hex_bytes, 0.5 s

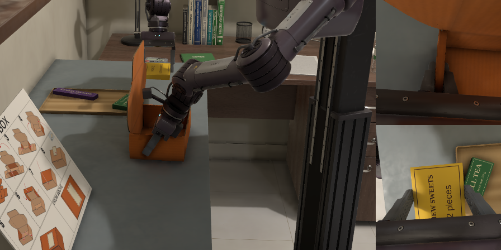R -86 610 1919, 0 94 -34, -100 0 0, 84. L -94 709 1500, -51 86 4, 8 0 100, 9. Base. Camera 739, 1 39 92, 100 -2 0

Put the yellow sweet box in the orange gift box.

8008008008008008004368C88AA8788677F473EF09800800800
